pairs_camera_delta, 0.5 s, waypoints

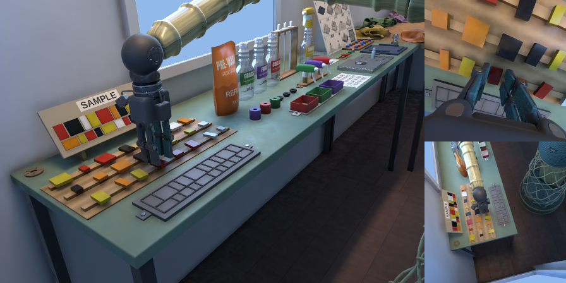R -131 26 833, 7 90 43, 60 -38 70, 31. Camera 414, -7 -90 -43

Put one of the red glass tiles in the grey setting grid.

position x=+1 y=+11 z=+5 rotation rx=-0.1 ry=-0.9 rz=-0.4
